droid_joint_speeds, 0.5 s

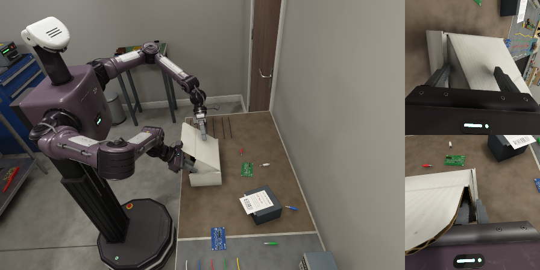R joints 97 32 -122 119 -54 -53 -9, 502 -106 120, 71 0 -70, -2 -100 -2, 14. L joints 92 43 -114 90 -30 26 -33, 553 72 135, 9 -68 -73, -1 -73 68, 90. Torso joints 816. Base. Camera 605 -809 929, -5 75 -66, 100 -1 -9

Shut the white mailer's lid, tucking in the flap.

[0.02, 0.03, 0.09, 0.16, -0.27, -0.02, 0.22, 0.87, 0.00, 0.00, 0.00, 0.00, 0.00, 0.00, 0.00, 0.17, 0.000, 0.000, 0.000, 0.000]
